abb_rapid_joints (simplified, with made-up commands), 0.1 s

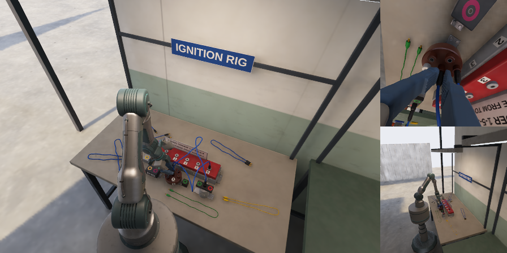R joints -3 38 133 -70 28 168, 405 -87 97, 0 -44 -90, 99 -11 5, 12. Torso joints 266. Base. Camera -274 -226 1179, 70 4 -71, 7 -100 2
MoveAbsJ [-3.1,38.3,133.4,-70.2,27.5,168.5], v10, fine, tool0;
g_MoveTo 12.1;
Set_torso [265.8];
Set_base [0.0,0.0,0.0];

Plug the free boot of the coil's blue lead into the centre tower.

MoveAbsJ [-2.4,40.2,133.1,-73.6,26.3,171.5], v150, fine, tool0;
g_MoveTo 0.3;
